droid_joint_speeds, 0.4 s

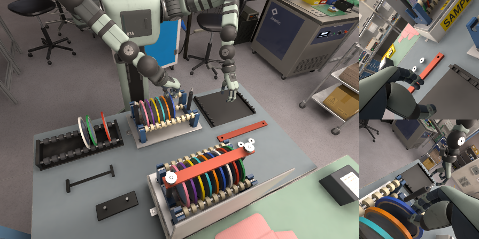R joints 127 7 33 84 -8 -40 -71, 513 21 174, -1 0 -100, -1 100 0, 3, tips 12 31 105, 20 47 105, 5 47 105, -8 35 50. L joints 132 47 31 106 35 10 -38, 553 298 117, 0 -1 -100, -100 0 0, 41, tips 12 -13 104, 20 -66 105, 5 -66 105, -8 -34 55. Torso joints 766. Base. Camera 1041 -228 734, -55 32 -77, 41 91 9

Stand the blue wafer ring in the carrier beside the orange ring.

[-0.06, -0.02, -0.03, 0.00, -0.02, 0.06, -0.03, 1.00, 0.000, 0.000, 0.000, 0.000, 0.000, 0.000, 0.000, 0.000, 0.000, 0.000, 0.000, 0.000, 0.00, 0.00, 0.00, 0.00, 0.00, 0.00, 0.00, 0.48, 0.000, 0.000, 0.000, 0.000, 0.000, 0.000, 0.000, 0.000, 0.000, 0.000, 0.000, 0.000, 0.000, 0.000, 0.000, 0.000]
